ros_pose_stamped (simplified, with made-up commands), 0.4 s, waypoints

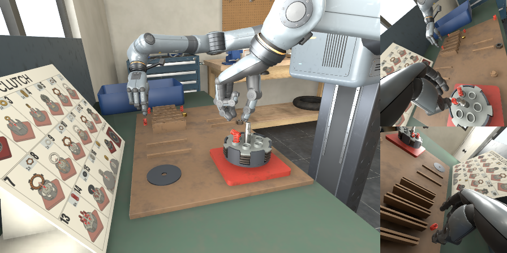R 715 -234 78, -1 0 -100, 42 91 0, 36, tips 16 13 126, 27 84 128, 6 48 107, -13 41 67. L 578 161 147, 0 0 -100, -48 88 0, 15, tips 17 -31 123, 25 -63 125, 6 -63 125, -13 -40 66. Base. Camera 849 541 310, -35 -86 -38, -92 40 -6
right_pose: {position: {x: 0.7152, y: -0.2344, z: 0.0776}, orientation: {x: -0.213, y: -0.977, z: -0.001, w: 0.003}}
right_gripper: {position: 0.0359}
right_thumb: {thumb_x: 0.0163, thumb_y: 0.0134, thumb_z: 0.1256}
right_index: {index_x: 0.0268, index_y: 0.0836, index_z: 0.1278}
right_middle: {middle_x: 0.0056, middle_y: 0.0481, middle_z: 0.1073}
right_ring: {ring_x: -0.0131, ring_y: 0.0407, ring_z: 0.0665}
left_pose: {position: {x: 0.5775, y: 0.1609, z: 0.1472}, orientation: {x: 0.245, y: -0.969, z: -0.002, w: 0.000}}
left_gripper: {position: 0.0155}
left_thumb: {thumb_x: 0.0166, thumb_y: -0.0311, thumb_z: 0.1234}
left_index: {index_x: 0.0250, index_y: -0.0630, index_z: 0.1246}
left_middle: {middle_x: 0.0056, middle_y: -0.0632, middle_z: 0.1248}
left_ring: {ring_x: -0.0131, ring_y: -0.0403, ring_z: 0.0663}
base: {forward: 0.0000, left: 0.0000, turn_left: 0.000}

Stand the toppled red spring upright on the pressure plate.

right_pose: {position: {x: 0.7152, y: -0.2346, z: 0.0776}, orientation: {x: -0.213, y: -0.977, z: -0.001, w: 0.003}}
right_gripper: {position: 0.0680}
right_thumb: {thumb_x: 0.0172, thumb_y: -0.0125, thumb_z: 0.1213}
right_index: {index_x: 0.0292, index_y: 0.1054, index_z: 0.1234}
right_middle: {middle_x: 0.0056, middle_y: 0.0429, middle_z: 0.0762}
right_ring: {ring_x: -0.0133, ring_y: 0.0408, ring_z: 0.0658}
left_pose: {position: {x: 0.5775, y: 0.1608, z: 0.1472}, orientation: {x: 0.245, y: -0.970, z: -0.002, w: 0.000}}
left_gripper: {position: 0.0153}
left_thumb: {thumb_x: 0.0167, thumb_y: -0.0314, thumb_z: 0.1234}
left_index: {index_x: 0.0248, index_y: -0.0631, index_z: 0.1246}
left_middle: {middle_x: 0.0056, middle_y: -0.0629, middle_z: 0.1248}
left_ring: {ring_x: -0.0133, ring_y: -0.0402, ring_z: 0.0658}
